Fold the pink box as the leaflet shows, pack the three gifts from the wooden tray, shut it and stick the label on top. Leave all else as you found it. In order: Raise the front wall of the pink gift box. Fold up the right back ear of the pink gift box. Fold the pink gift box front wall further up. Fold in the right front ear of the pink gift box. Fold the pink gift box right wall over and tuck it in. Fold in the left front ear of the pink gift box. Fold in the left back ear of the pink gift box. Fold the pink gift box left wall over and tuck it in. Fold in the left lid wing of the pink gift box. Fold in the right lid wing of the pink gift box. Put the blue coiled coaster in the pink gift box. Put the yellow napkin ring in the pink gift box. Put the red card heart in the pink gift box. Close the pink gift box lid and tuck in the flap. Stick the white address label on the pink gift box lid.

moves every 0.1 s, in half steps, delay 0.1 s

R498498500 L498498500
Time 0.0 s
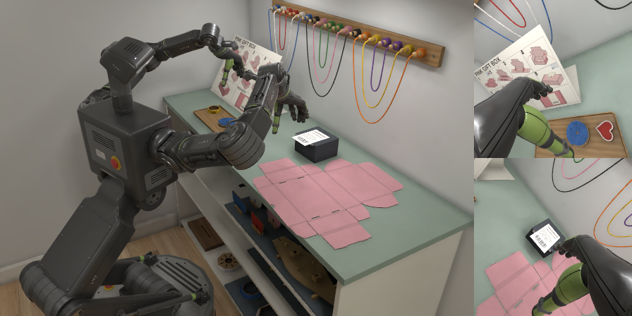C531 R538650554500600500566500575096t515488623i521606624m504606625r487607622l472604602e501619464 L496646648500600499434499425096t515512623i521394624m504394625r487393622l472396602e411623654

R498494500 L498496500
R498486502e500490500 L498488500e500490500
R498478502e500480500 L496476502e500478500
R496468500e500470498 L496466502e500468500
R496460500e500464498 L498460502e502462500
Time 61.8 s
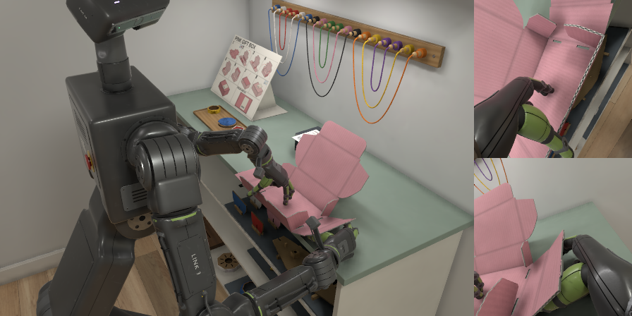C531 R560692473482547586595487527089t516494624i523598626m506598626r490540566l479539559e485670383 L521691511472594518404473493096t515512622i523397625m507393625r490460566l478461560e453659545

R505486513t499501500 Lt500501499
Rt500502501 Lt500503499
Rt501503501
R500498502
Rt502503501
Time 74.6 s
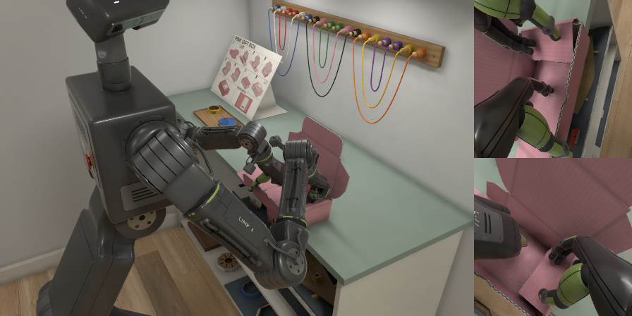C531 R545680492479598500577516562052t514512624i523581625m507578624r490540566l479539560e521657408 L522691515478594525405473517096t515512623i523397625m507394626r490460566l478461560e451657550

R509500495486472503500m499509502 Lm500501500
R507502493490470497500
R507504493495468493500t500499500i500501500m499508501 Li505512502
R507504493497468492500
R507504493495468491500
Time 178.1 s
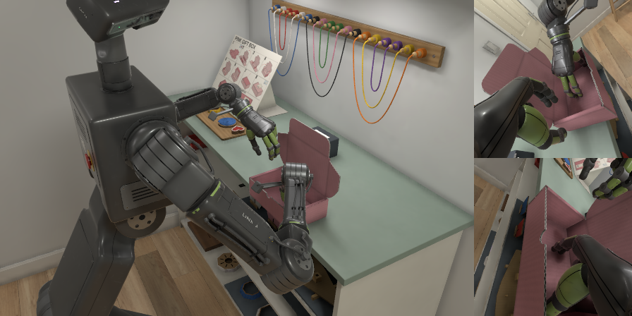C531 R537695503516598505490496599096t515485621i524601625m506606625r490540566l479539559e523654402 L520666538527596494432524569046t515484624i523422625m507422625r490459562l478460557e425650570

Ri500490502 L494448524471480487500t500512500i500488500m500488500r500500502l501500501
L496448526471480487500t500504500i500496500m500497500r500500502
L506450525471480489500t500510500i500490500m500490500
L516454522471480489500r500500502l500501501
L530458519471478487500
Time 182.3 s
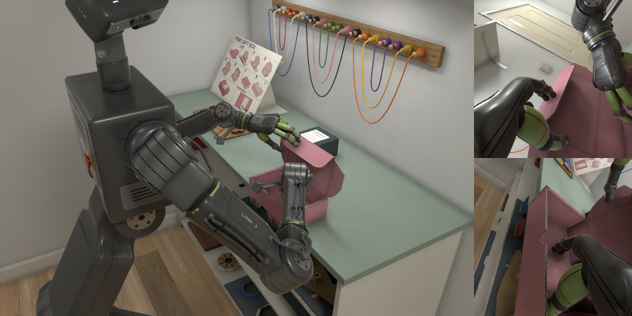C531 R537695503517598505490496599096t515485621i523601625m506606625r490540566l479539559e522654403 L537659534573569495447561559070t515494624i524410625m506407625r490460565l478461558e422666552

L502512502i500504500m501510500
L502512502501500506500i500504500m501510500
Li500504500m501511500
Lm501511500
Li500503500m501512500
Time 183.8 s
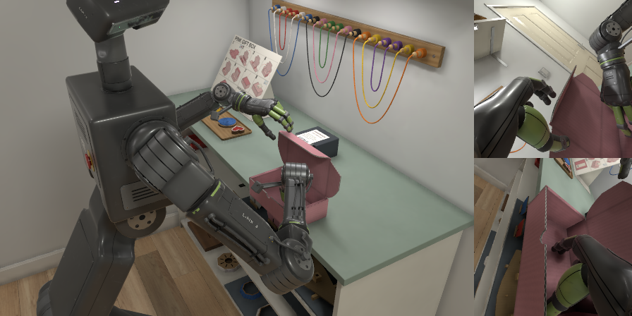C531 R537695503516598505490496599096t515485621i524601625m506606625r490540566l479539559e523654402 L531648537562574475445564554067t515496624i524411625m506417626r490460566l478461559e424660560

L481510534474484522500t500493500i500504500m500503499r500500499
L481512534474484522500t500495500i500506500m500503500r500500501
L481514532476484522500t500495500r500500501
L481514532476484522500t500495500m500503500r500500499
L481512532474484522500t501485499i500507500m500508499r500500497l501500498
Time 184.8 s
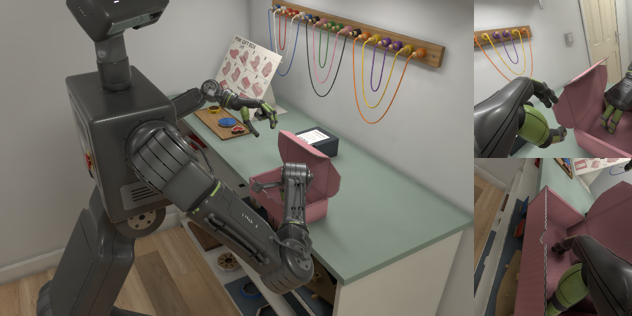C531 R537695503517598505490496599096t515485621i524601625m506606625r490540566l479539559e523654402 L520654554542577451413549501041t515480624i524424625m506425625r490460566l479461559e412657564

L504512522474482520500t500501500i500501500m501500500r500500501l500501500
Ri501490502 L508514521474482518500m500499500
L514514517474480518500r500500501l500500501
L519516516474480518500
L521516514474480518500
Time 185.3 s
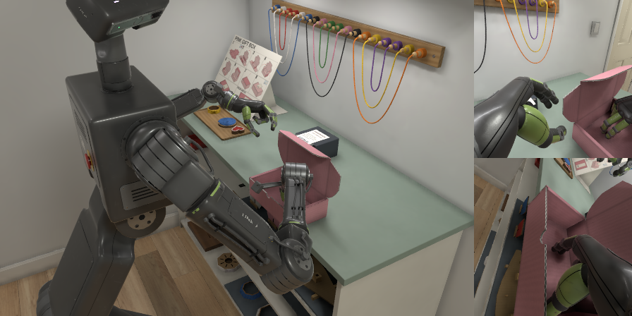C531 R537695503517598505490496599096t515485621i524601625m506606625r490540566l479539559e523654402 L522658560538569439408527473041t515481624i524425625m506425625r490460566l479461560e413657564

L519516512474480518500
L519516508474480518500
L518516502474480518500
L519518494474478518500
L519518488476478516500
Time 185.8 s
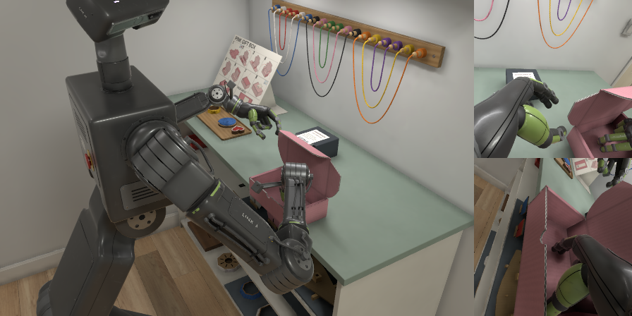C531 R537695503516598505490496599096t515485621i524601625m506606625r490540566l479539559e523654402 L526662561540560431412505453041t515481624i524425625m506425625r490460566l479461560e416657564

L520520476479482514500
L518522461483486512500
L505518448489492507500
L489510443
L471504449
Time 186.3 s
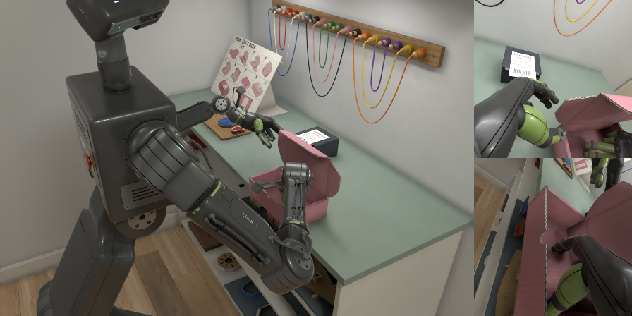C531 R537695503516598505490496599096t515485621i524601625m506606625r490540566l479539559e523654402 L529667551544553427419488442041t515481624i524425625m506425625r490460566l479461560e418661559

L458498458
L460496456500500500500m500501500
L477496448
L501494444i500502500m500504500
Ri501490502 L519492448
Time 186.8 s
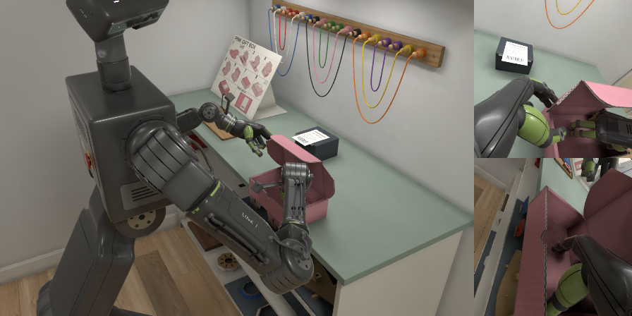C531 R537695503517598506490496599096t515485621i523601625m506606625r490540566l479539559e523654402 L522667538545553428420489441043t515481624i523422626m506425625r490460566l479461560e409665553

L518494463i501505500m500501500
Lm500499500
L505500494i501503499
hold
hold
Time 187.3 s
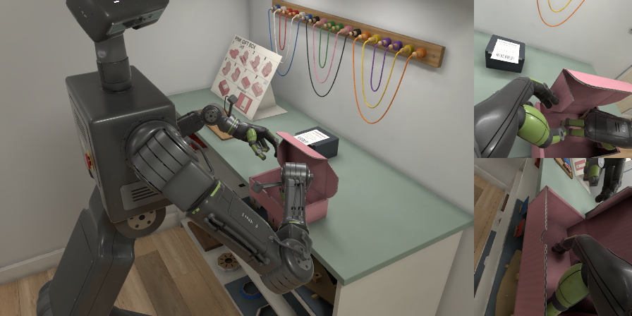C531 R537695503517598506490496599096t515485621i523601625m506606625r490540566l479539559e523654402 L524666533544553428419488442040t515481624i524428625m506425625r490460566l479461560e412667551

hold
Li501499501
Li501498501
L501500510
L494500540i500498501
L492500568500496502500
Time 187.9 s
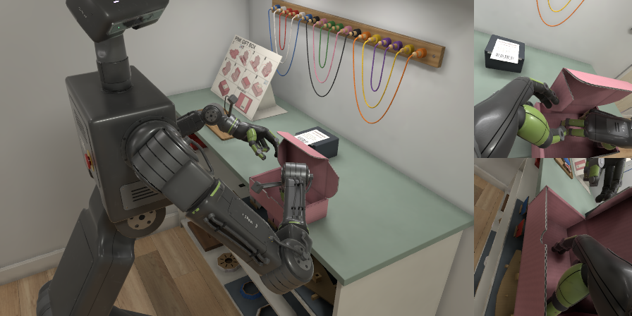C531 R537695503517598506490496599096t515485621i523601625m506606625r490540566l479539559e523654403 L524666534544553427419488442040t515481624i524427625m506425625r490460566l479461560e412666551

L502500587497488506500i500498500
L524502585497484508500
L556500566500488504500i499500499
L567500532502494500500
L541500488
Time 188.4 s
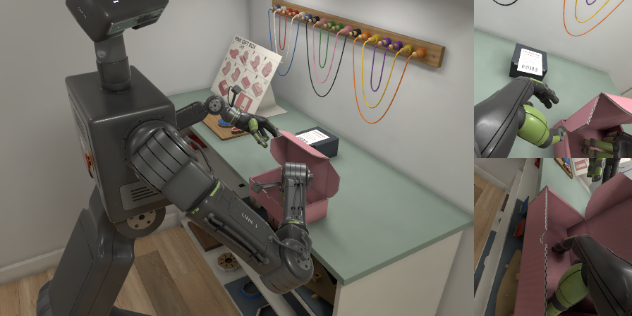C531 R537695503517598506490496599096t515485621i523601625m506606625r490540566l479539559e523654402 L528666554549553431425485436041t515481624i524425625m506425625r490460566l479461560e415662558

L510498455500498500500
L497498442498498502500
L502498440495498506500t500498500m500501500
L518498441493496511500t501490499i500504500m500505499r500500498l500500499
L529498450493494513500t502484497i500508499m500509498r500500497l501500497
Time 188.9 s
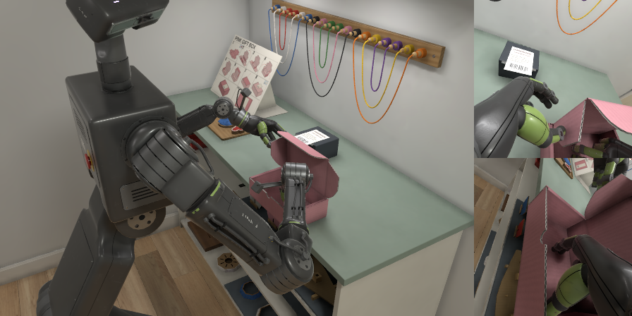C531 R537695503517598506490496599096t515485621i523601625m506606625r490540566l479539559e523654402 L533666543549554431427481434038t514478624i523425625m506425625r490460566l479461560e423665552

L529500465493494513500t503476493i499513498m500513496r500500497
L524502480493492513500t502483495m500510497r500500497l501499497
L521502488493490513500t502486495i499507498m500510497r500500497l501500497
L519500492493490513500t502490497i500505499m499510497r500500497l500500498
L517502494493490513500i500503499r500500497l500500498
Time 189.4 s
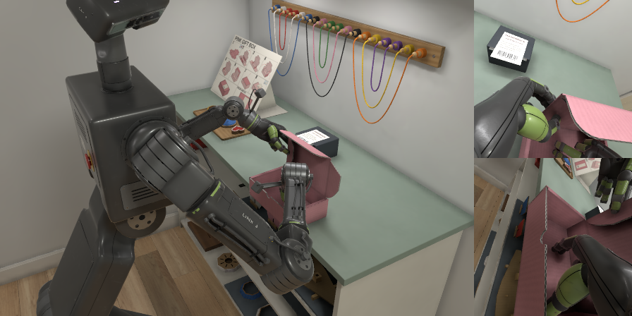C531 R537695503516598506490496599096t515485621i523601625m506606625r490540566l479539559e523654403 L540666536547554431435468431005t516458619i522439623m506436623r490460561l479460555e433666549

L515502495493488513500t502491498i500506499m499512497r500500497l500500498
L513504495493484513500t502490497i499506499m500513496l500499498
L513504495493482513500t503490497m500514496r500499498l500499498
L513506493493482515500t504488496i499506499m500515495
L513508493493482515500i500506498r500499499l500499499
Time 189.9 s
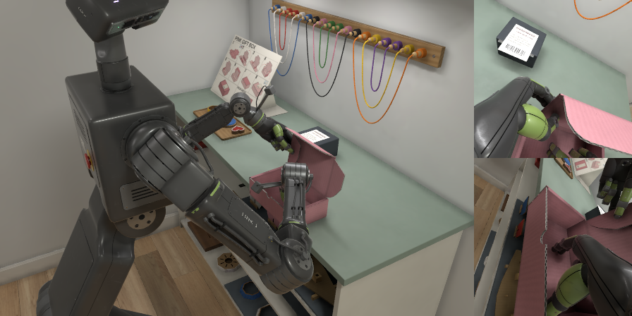C531 R537695503517598506490496599096t515485621i523601625m506606625r490540566l479539559e523654402 L542666537550555434448458425003t514457620i522443623m506436624r490460558l479460552e438665547

L513508493493482515500t504487496i500506498m499516494r499499499l500499499
L511508493493486513500
hold
L507508491t505488495m498517492r500498499
hold
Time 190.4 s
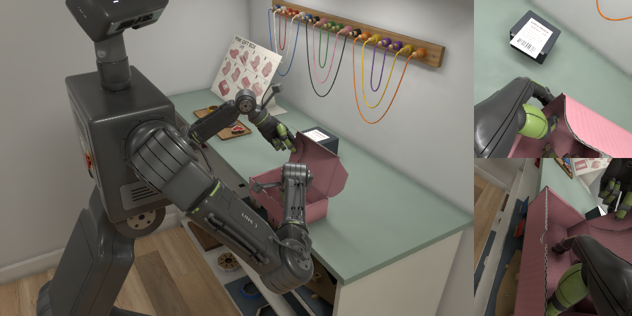C531 R537695503517598506490496599096t515485621i523601625m506606625r490540566l479539559e523654402 L544666538553557438464449422002t514457621i523443623m508436625r490459557l478458551e443664545

L503508492500502500500
L496506498503510494500
L492506503503518490500t505492497i499505498m498513494
L487504509505520490500t505496499i499502499m498511495
L485504515505518490500t503497500i500501500m499506498
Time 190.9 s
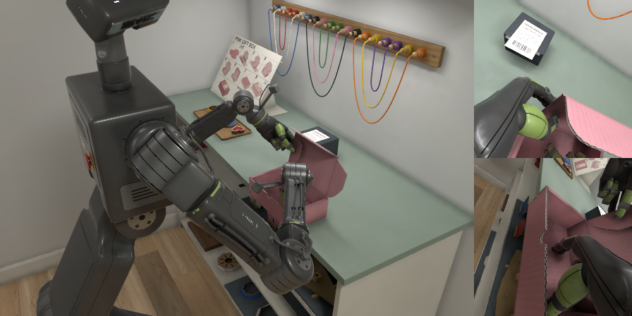C531 R537695503516598505490496599096t515485621i523601625m506606625r490540566l479539559e522654403 L543666538551556434454453425003t515458621i523444623m508437625r490457556l478458551e441665546

L486504521505518488500t500498499i500499500m500501500
L487502527507516487500t498498498i501498500m501497500
L489500527509514485500t498500498i500495500m501494500
L494500526509512485500t500498499i500499500m500498500
L498500526510512483500t501500499i500498500m500497500
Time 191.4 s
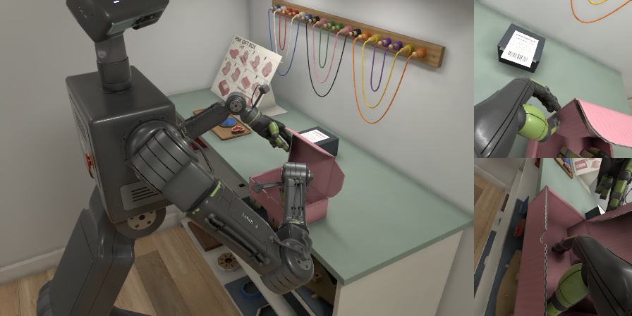C531 R537695503517598505490496599096t515485621i523601625m506606625r490540566l479539559e523654403 L539666543547555431438465430009t513462621i523441623m508434625r490457556l478458551e433664551

L498500526510512483500t501512501i501491501m500493500r500501502l500501502
L493498529510512483500t501517503i501489502m499494500r500503504l501503503
L484492537509510485500i500490502r500502506l501502505
L467484551r500501503l500501503
L463480551502502496500i500497500r500500502l500500502
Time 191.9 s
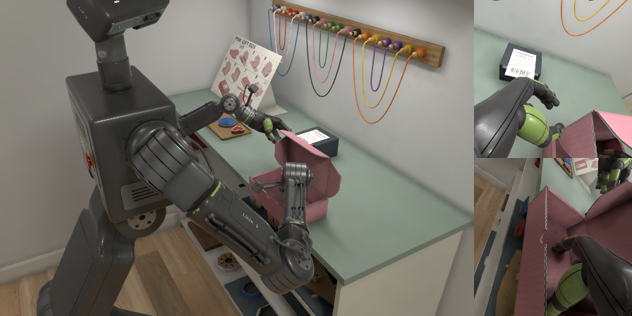C531 R537695503516598505490496599096t515485621i523601625m506606625r490540566l479539559e523654403 L536665552548554431427481435032t514476624i524430625m507428625r490460561l479461555e426663555

L477486528r500500502l500500502
Lt501501500i500499500
Lr500500502
Lr500500502l501500502
Lr500500502
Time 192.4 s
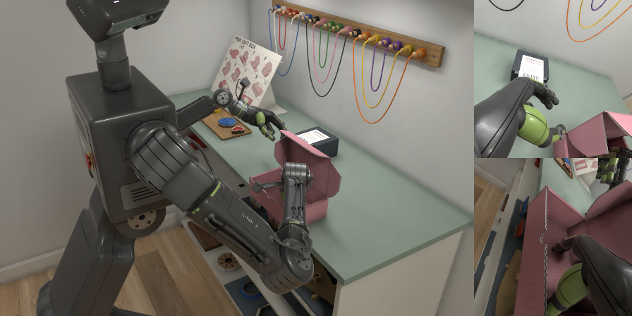C531 R537695503516598505490496599096t515485621i523601625m506606625r490540566l479539559e523654402 L532663557548554431426482435035t515478624i523428625m507428625r490460564l478461558e422661558

L502500500r500500502
Ll500500501
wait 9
L484498497510510499500t500507500i500493500m499493500
L467496493522522500500
L461494492526526500500t500513500i500488500m500487500
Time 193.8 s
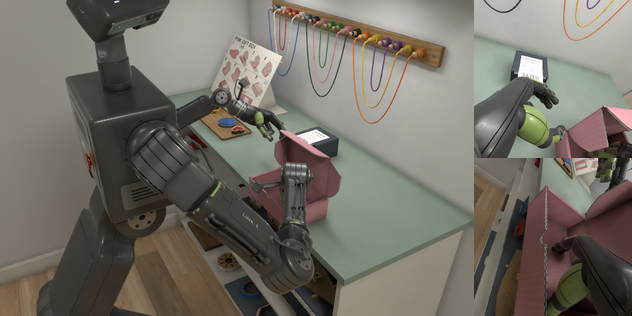C531 R537695503516598505490496599096t515485621i523601625m506606625r490540566l479539559e523654403 L529663557545557431423485438042t515481624i523424625m506425625r490460566l479461560e420661559

L461494492526526498500t500505500i500495500m500495500
L461496492526526498500t500513500i500488500m500487500
R497526492 L461496490526526498500t500504500i500496500m500496500
R497508492 L461494490526526500500t500515500i500486500m500486500
R496482496498502502500 L463494490526526500500t500505500i500496500m500496500
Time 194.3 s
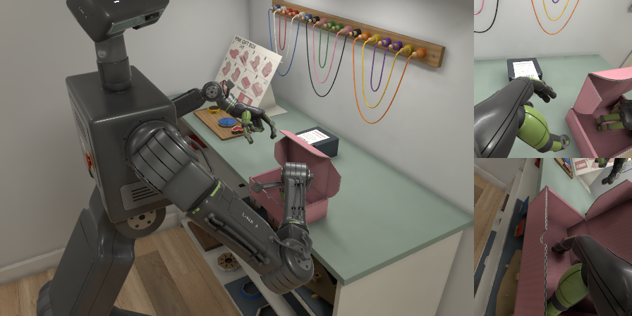C531 R537695503516599505490497599096t515486621i523601625m506606625r490540566l479539559e523654402 L517662555529574439410500457069t515495624i524411625m506411625r490460566l479461560e412656565

R491444509i501491502 L465496487526526498500t500514499i500486499m500486500
R488410519t499503502i500498501m500497500 L468496481526526498500t500505500i500495500m500495500
R494404501t497501502i499508499 L474498475524526498500t500510499i500491499m500490500
R504414474t497508501i499503498m500495500 L483502470524528496500i500496499
R520436440i499502498m500495500 L489504465524528496500
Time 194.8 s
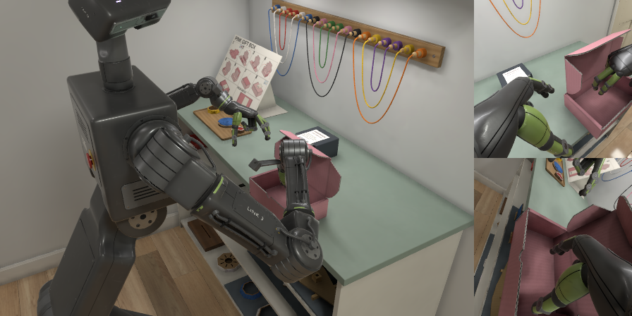C531 R536677504516599504491497600093t516492624i524597627m506603625r490540566l479539559e527650405 L509662551516587453402508482096t515510624i524396625m506396625r490460566l479461560e407651570

R530452414t499510500i500495499m500490500 L496506459526526496500
R535458403t499510500i500491499m500488500 L498506458526526496500
R533462411t500505500i500491500m500488500 L498508458524526496500
R519476448t500504500i500496500m500495500 L498508458524526496500
R506490482t500499500m501500500 L498510458524526496500
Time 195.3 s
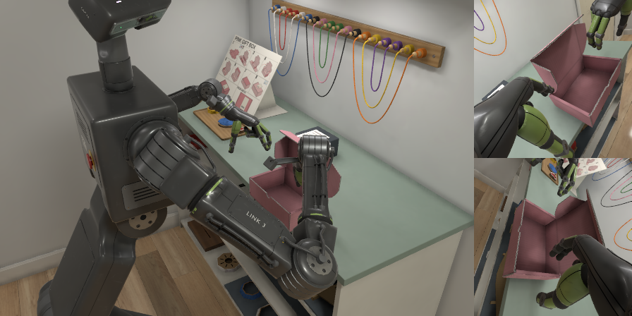C531 R544665482516599504491497600067t515506625i523587625m506588625r490540566l479539559e529640387 L508665541509596472401512510096t515512623i524397625m506394625r490460566l479461560e410650571

Rt500508500i500496500m500497500r500500499 L504512456524526496500
Rt500502500i500498500m500497500r500500501 L511514451524526496500
R498500500t500510500i500496500m500494500r500500499l500501499 L523512450524526496500
Rt500498500i500501500m500499500r500500501l500501500 L535514449524526496500
Rm500501500 L552518443523526494500
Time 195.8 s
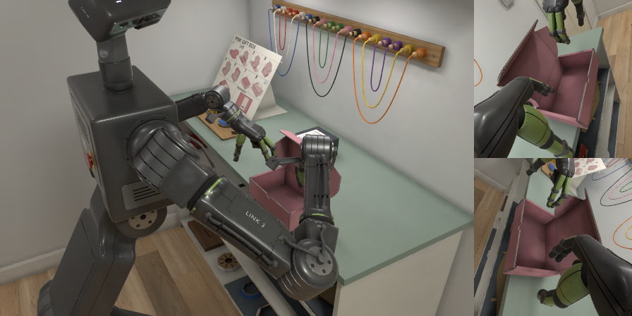C531 R545664481516599504491497600056t515512625i523584626m506584625r490540565l479539559e529639385 L512669529508600494407509537096t515513623i524397625m506394625r490460566l479461560e421652569

Rl500500501 L567524432523526494500
L573526429522526496500
L567522434522524496500
L540512460515516495500
L511502485
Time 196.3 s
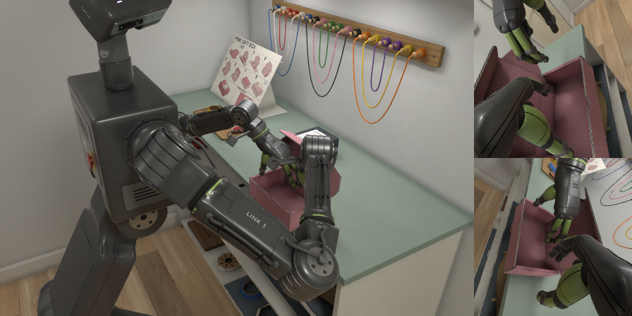C531 R545665481516599504491497600062t515508625i523585626m506586625r490540566l479539560e529639385 L530676513511599512419502559096t515512623i524397625m506394625r490460566l479461560e444654559

hold
hold
hold
hold
L496498502
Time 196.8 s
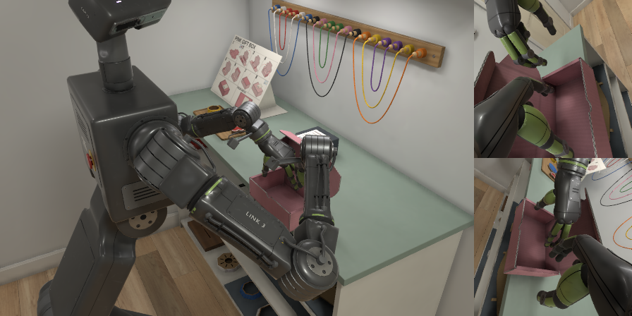C531 R545665481516599504491497600062t515508625i523585626m506586625r490540566l479539560e529639385 L531676512513598513420502560096t515512623i524397625m506394625r490460566l479461560e446654558

R498498502
hold
hold
hold
R513492493505512511500t500503500i500499500m500498500 L496526502
R527486487510522519500t500510500i500496500m500495500r500501498l500500498 L493552505500498500500
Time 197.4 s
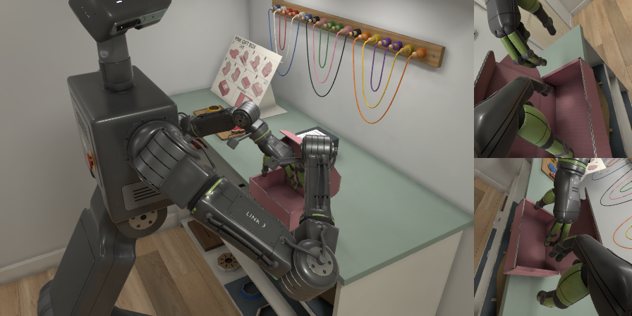C531 R545665481516599504491497600062t515508625i523585626m506586625r490540566l479539560e529639385 L530676512512598513420502560096t515512623i524397625m506394625r490460566l479461560e446654558

R534482483514526523500t500504500i500499500m500498500r500500499l501500500 L489564513
R534482483514528523500t501512499i500494500m500494499r500500498l500500498 L486562519
R532482483512528523500t500502500i500499500m500498500r500500501l500500501 L488552519
R532484483512526523500t500509498i500494499m500494499r500500499l500500499 L491544513
R532484483514526523500t499496500i500498500m500499501r500500501l500500501 L495536506
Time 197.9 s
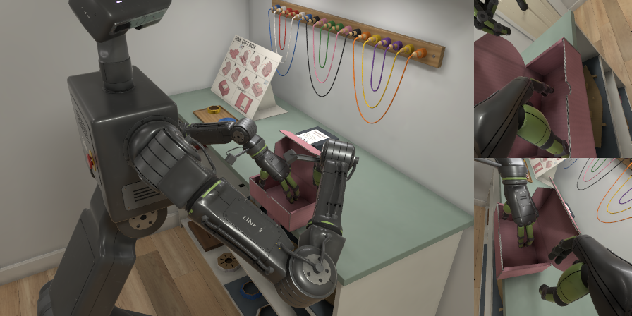C531 R553661478496599513516487598046t516519624i523580626m506580625r490540565l479539558e527638380 L528691516512598513419502559096t515512623i524397625m506394625r490460566l479461560e438658558

R532484483514526523500t500498500i500496500m500497500r500500501 L498530502
R530486485512526523500t500501500i500499500m500499500r500500501 L498518500
R529488487512526523500t500501500i500497500m500497500 Lt501497501i501496499
R529492491512526523500t500507500i500497500m500497500r500500499 L496518504i501495498
R527496492512526523500t500499500i501500500m500501500r500500501 Lt502496502i501494498
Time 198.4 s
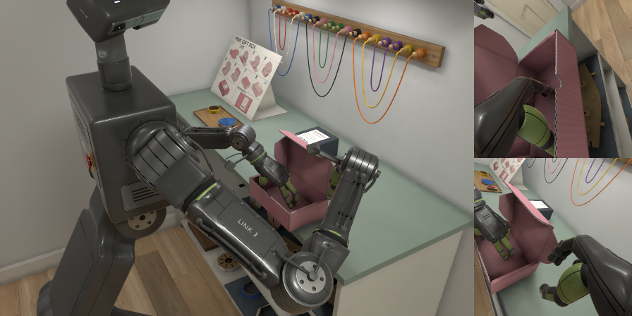C531 R561657474479594528543483589042t515520624i523576625m506576625r490540566l478539559e525638377 L528696516513598513419503559096t514515622i523398625m506394625r490460566l479461560e436659557

R524500496512526525500i500499500m500500501 Lt502495502
R524502498512524525500m500500501r500500501 Lt502494502
R524506502512524525500i500499500m500499500
R524510504512524525500 Lt503493502
R521514508512524525500 Lt503493503i501501501m501499501
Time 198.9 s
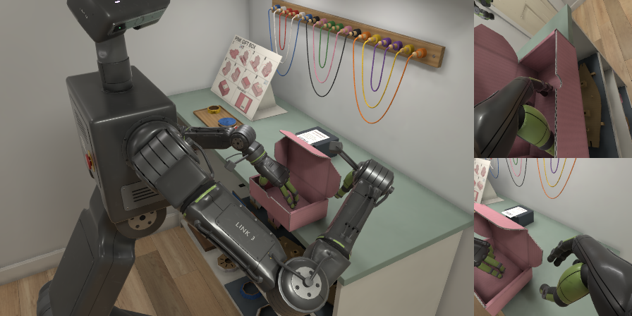C531 R568657473466583545567487573041t515519624i523574625m506575626r490540567l478539559e523640376 L528696516513598513419503559096t514515622i524391623m506394625r490460566l479461560e437659557

R519514510512524525500 Lt503492503
R515514511514524525500 Lt503491503i500502501
R511514511514524525500 Lt503491503
R507516513512524525500 Lt503491503i500502501
R500518518512522525500 Lt503490503i500502501
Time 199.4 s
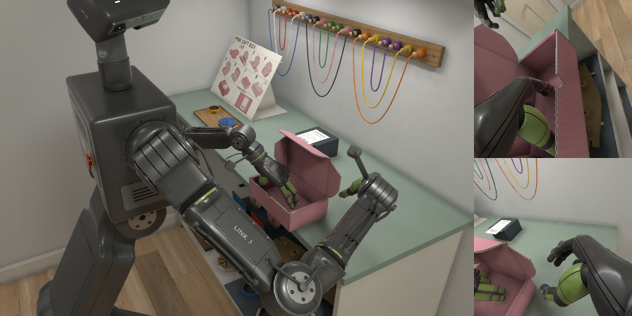C531 R573661476460567562583499555041t515519624i524574625m506575625r490540567l478539559e521645379 L528696516513598513419503559096t514515622i524393624m506394625r490460566l479461560e436659557

R489522527512520525500
R481524534510520523500 Lt504490503i499502501
R462522537505512513500e486516501 Lt504489503
R447516529
R443508507
